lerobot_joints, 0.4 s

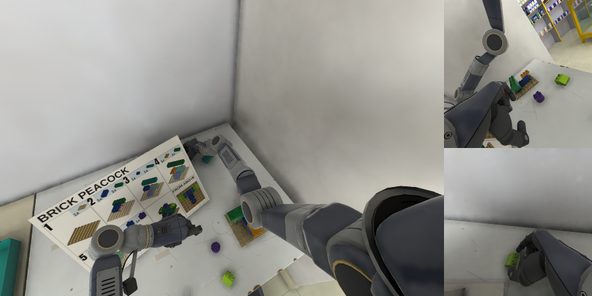R joints -11 41 8 33 48 -45 -19, 638 23 23, -12 65 -75, 98 18 0, 23, tips 15 21 125, 16 74 125, 6 43 75, -10 40 66, -21 39 59. L joints 11 -16 -7 110 55 -92 -86, 280 40 77, 3 -34 -94, -9 94 -34, 29, tips 16 -16 107, 16 -77 107, 6 -44 74, -10 -40 66, -21 -39 59. Torso joints 654. Base. Head -15 50. Camera 107 -20 711, 61 -17 -77, -27 -96 0
{"right_j1.pos": -10.8, "right_j2.pos": 41.2, "right_j3.pos": 7.6, "right_j4.pos": 32.7, "right_j5.pos": 48.1, "right_j6.pos": -44.6, "right_j7.pos": -19.2, "right_grip.pos": 24, "right_thumb_x.pos": 15.3, "right_thumb_y.pos": 20.6, "right_thumb_z.pos": 124.6, "right_index_x.pos": 15.5, "right_index_y.pos": 73.8, "right_index_z.pos": 125.2, "right_middle_x.pos": 5.9, "right_middle_y.pos": 43.3, "right_middle_z.pos": 74.6, "right_ring_x.pos": -9.8, "right_ring_y.pos": 40.1, "right_ring_z.pos": 65.9, "right_little_x.pos": -21.2, "right_little_y.pos": 39.0, "right_little_z.pos": 59.4, "left_j1.pos": 11.0, "left_j2.pos": -16.1, "left_j3.pos": -6.7, "left_j4.pos": 110.1, "left_j5.pos": 55.1, "left_j6.pos": -91.6, "left_j7.pos": -86.4, "left_grip.pos": 30, "left_thumb_x.pos": 16.2, "left_thumb_y.pos": -16.4, "left_thumb_z.pos": 106.9, "left_index_x.pos": 16.0, "left_index_y.pos": -77.4, "left_index_z.pos": 107.3, "left_middle_x.pos": 6.4, "left_middle_y.pos": -43.8, "left_middle_z.pos": 73.9, "left_ring_x.pos": -9.7, "left_ring_y.pos": -40.2, "left_ring_z.pos": 65.5, "left_little_x.pos": -21.4, "left_little_y.pos": -38.8, "left_little_z.pos": 59.5, "t1.pos": 654.3, "forward.pos": 0.0, "left.pos": 0.0, "turn_left.pos": 0.0, "pan.pos": -15.5, "tilt.pos": 50.3}

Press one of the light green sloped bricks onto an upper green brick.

{"right_j1.pos": -11.6, "right_j2.pos": 41.5, "right_j3.pos": 8.0, "right_j4.pos": 30.6, "right_j5.pos": 49.1, "right_j6.pos": -42.8, "right_j7.pos": -20.6, "right_grip.pos": 13, "right_thumb_x.pos": 14.4, "right_thumb_y.pos": 29.3, "right_thumb_z.pos": 124.6, "right_index_x.pos": 14.7, "right_index_y.pos": 67.2, "right_index_z.pos": 125.3, "right_middle_x.pos": 5.8, "right_middle_y.pos": 43.3, "right_middle_z.pos": 74.8, "right_ring_x.pos": -9.8, "right_ring_y.pos": 40.1, "right_ring_z.pos": 65.8, "right_little_x.pos": -21.0, "right_little_y.pos": 38.9, "right_little_z.pos": 59.5, "left_j1.pos": 11.0, "left_j2.pos": -16.1, "left_j3.pos": -6.7, "left_j4.pos": 110.1, "left_j5.pos": 55.1, "left_j6.pos": -91.6, "left_j7.pos": -86.4, "left_grip.pos": 31, "left_thumb_x.pos": 16.3, "left_thumb_y.pos": -16.3, "left_thumb_z.pos": 106.7, "left_index_x.pos": 15.9, "left_index_y.pos": -76.8, "left_index_z.pos": 107.4, "left_middle_x.pos": 6.4, "left_middle_y.pos": -43.8, "left_middle_z.pos": 74.0, "left_ring_x.pos": -9.7, "left_ring_y.pos": -40.3, "left_ring_z.pos": 65.4, "left_little_x.pos": -20.7, "left_little_y.pos": -38.8, "left_little_z.pos": 58.9, "t1.pos": 654.3, "forward.pos": 0.0, "left.pos": 0.0, "turn_left.pos": 0.0, "pan.pos": -15.3, "tilt.pos": 50.3}
